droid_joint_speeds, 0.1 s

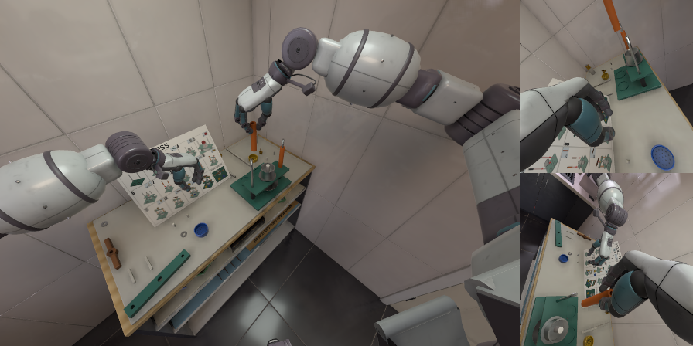R joints 94 55 -74 111 100 -63 -39, 634 -135 1227, 28 -2 -96, 4 100 -1, 11, tips 21 41 153, 33 71 154, 9 73 154. L joints 74 54 -74 117 63 -58 20, 612 118 1033, -1 1 -100, -72 69 1, 25, tips 22 -35 153, 34 -80 155, 9 -80 155. Torso joints 558. Base. Head -15 46. Camera 119 -21 1540, 67 -18 -72, -26 -97 0

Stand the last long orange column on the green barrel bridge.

[-0.03, -0.02, 0.05, 0.12, 0.09, -0.05, -0.13, 1.00, 0.000, 0.000, 0.000, 0.000, 0.000, 0.000, 0.000, 0.000, 0.000, -0.01, 0.01, -0.01, 0.02, -0.01, 0.00, 0.01, 0.79, 0.000, 0.000, 0.000, 0.000, 0.000, 0.000, 0.000, 0.000, 0.000, 0.003, 0.000, 0.000, 0.00, 0.00, 0.00]
